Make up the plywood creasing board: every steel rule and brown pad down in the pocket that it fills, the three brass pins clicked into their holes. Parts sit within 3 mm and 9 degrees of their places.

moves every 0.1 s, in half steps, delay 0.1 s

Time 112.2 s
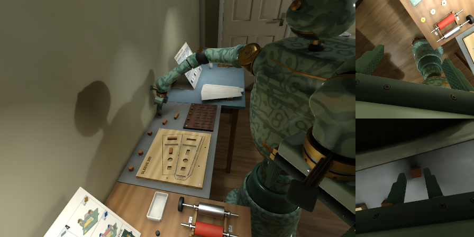C537 R453681516476597508527499596034e529591514 L545582291500600501457499590110e614541276

hold
hold
R502508500
R504518502500498500500
R502522502
R500520500e489506491
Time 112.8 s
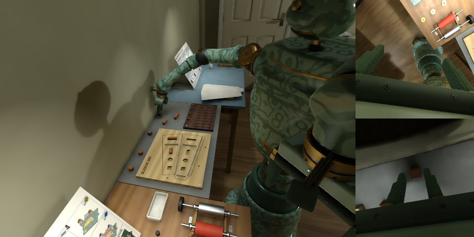C537 R453684516476597508527499596034e529592514 L545582291500600501457499590110e614541276

R502516500e491504493
R500508500
hold
hold
R500500500500500500466
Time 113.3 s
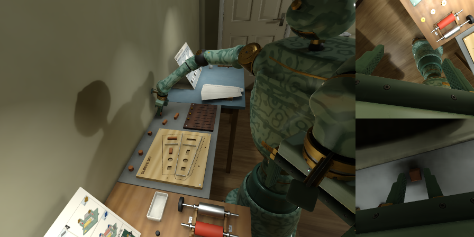C537 R453687516475597507527499596034e527593512 L545582291500600501457499590110e614541275

hold
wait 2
R502496500
R502480500
R502462498
R503448488
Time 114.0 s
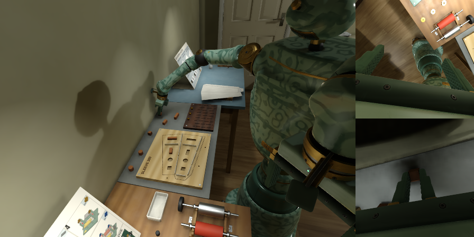C537 R453685516475597508527499596019e528592513 L545582291500600501457499590110e614541275

R507446469500498500500
R513462437500496500500
R518482408500494498500
R521494394500494498500
R521496392500494500500
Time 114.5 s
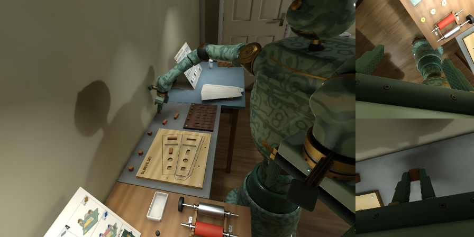C537 R456675504475597507524499597019e530586516 L545582291500600501457499590110e614541275

R521498390498494500500
R521498390498494500500
R521500392500494500500
R521500392500494500500
R523500392500492498500
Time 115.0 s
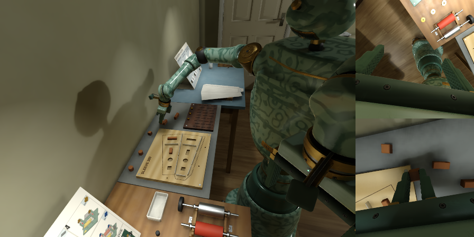C537 R461675475475597506519499598019e526590512 L545582291500600501457499590110e614541276

R523500392500492498500e467526461
R521500392500494500500
R521498392500494500500
R523500392498494500500
R523502392498494500500
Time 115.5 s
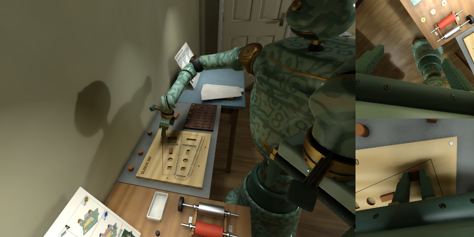C537 R466675446475597504513499599019e517598501 L545582291500600501457499590110e614541276

R521502392500492500500
R521500392500492500500
R521502392500494500500
R521504394500494500500
R518504406500494500500
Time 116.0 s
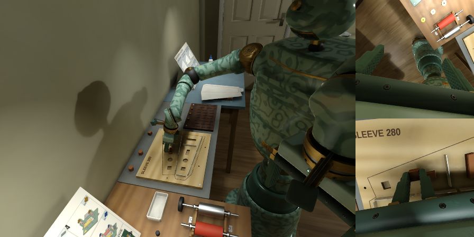C537 R472675417475597503507499600019e509607482 L545582291500600501457499590110e614541276

R515506422e486512435
R512510447498498500500e492508455
R507514469498498500500
R505510488
R502504498
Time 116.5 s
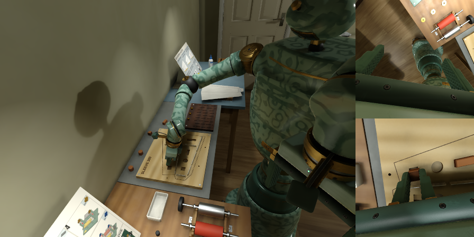C537 R475678399475597502504499600019e506611467 L545582291500600501457499590110e614541276

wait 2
R500498500
hold
R500504500
R498514500
R498518500
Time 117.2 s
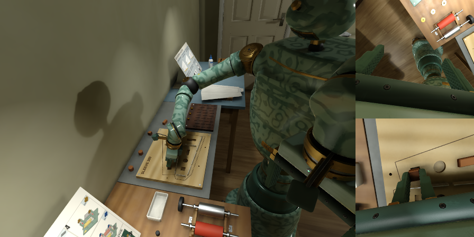C537 R475679398475597501504500600019e506611467 L545582291500600501457499590110e614541276

R500516500
R500512500
R500512500
R502514500
R500518502
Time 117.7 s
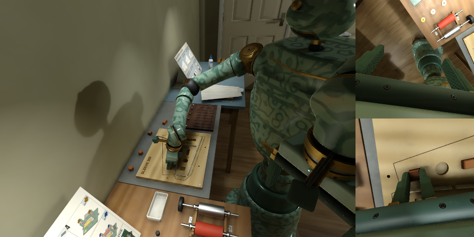C537 R475683398475597501503500600019e507613466 L545582291500600501457499590110e614541276

R500520502502500500500
hold
hold
hold
hold
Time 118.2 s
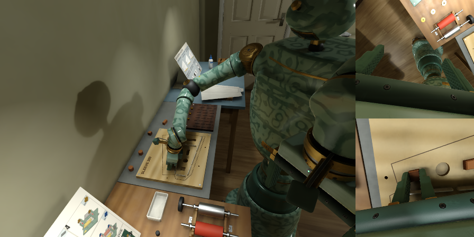C537 R475685398475597502503499600019e507614465 L545582291500600501457499590110e614541276

R500502500500500500510
hold
hold
R500498500
R500488500
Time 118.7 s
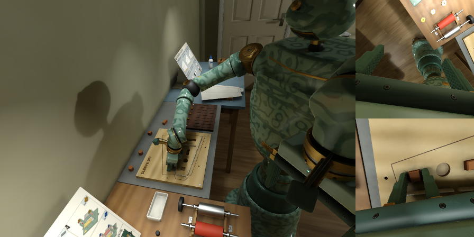C537 R475685398475597502503499600029e508614465 L545582291500600501457499590110e614541276

R500472502
R502466518500494498500
R504472548502484496500
R504484576504476496500
R506492596503470494500
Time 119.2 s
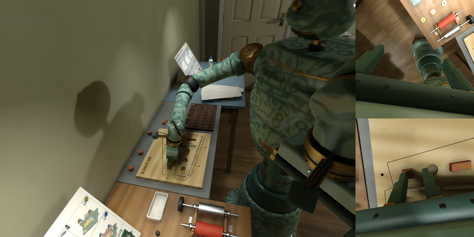C537 R475679405476597501496498600029e507611471 L545582291500600501457499590110e614541276

R509496604503466494500
R507496606505466494500
R507498606505466494500
R507498606505466492500
R507500606505466492500
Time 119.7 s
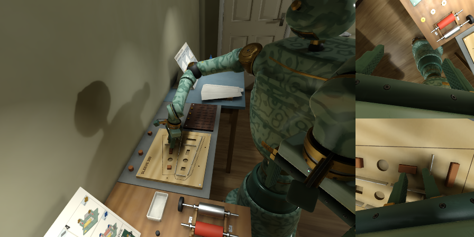C537 R477678432482598498465496594029e514603494 L545582291500600501457499590110e614541276

R507500606503466494500
R507500606503464494500
R507500606505464494500
R507500606505466494500
R509500606505466492500
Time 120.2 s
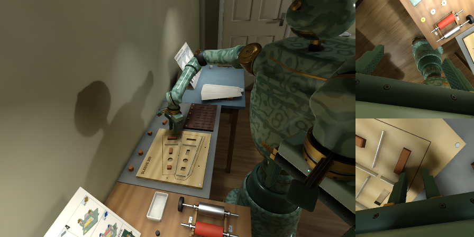C537 R479678460489599497437495578029e525592511 L545582291500600501457499590110e614541276

R507500608505466492500
R507502608505466494500
R507502606503464494500
R507502606503464494500
R506502600505468494500
